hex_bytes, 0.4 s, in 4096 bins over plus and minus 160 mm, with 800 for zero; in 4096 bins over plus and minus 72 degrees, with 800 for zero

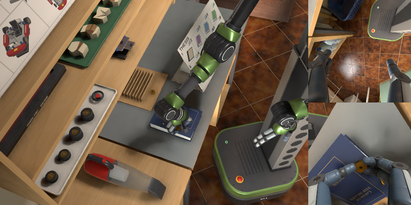R 10 1438 779, -4 100 0, -91 -4 -42, 13, tips 0 -16 127, 12 14 129, -12 15 129. L 412 1367 667, -27 96 -6, 94 28 22, 126, tips 0 75 145, 12 -74 147, -12 -74 147. Base. Camera 1485, -6 84 55, 100 8 0

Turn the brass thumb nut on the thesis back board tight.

80A8008007FB7DBD4BFF2800800800800800800800800800800800800800800800000800800800800800800800800800800800800
